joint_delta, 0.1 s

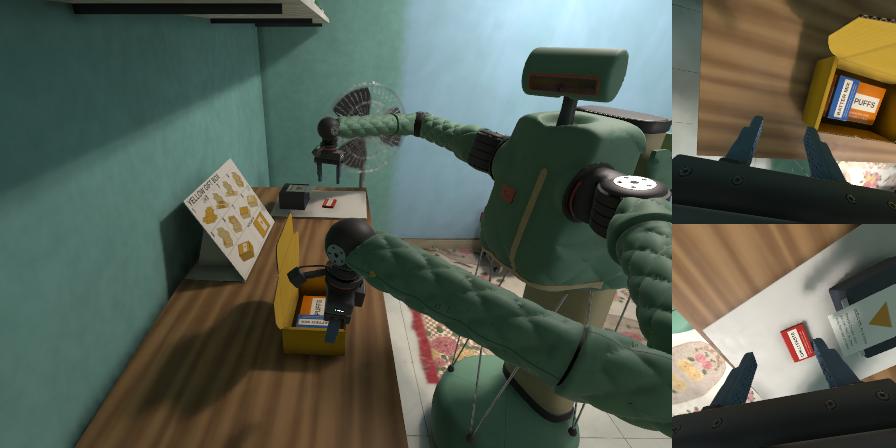R joints 107 98 -102 118 90 -95 -31, 523 -643 147, 0 0 -100, 79 -62 0, 69. L joints 83 54 -76 108 91 -85 34, 771 236 172, 10 -22 -97, -34 -92 17, 50. Torso joints 583. Base. Camera 939 815 689, -26 -86 -44, -96 29 0

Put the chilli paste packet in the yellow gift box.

R499523487476480511392501 L499500500500500500500500 T501 B500500500
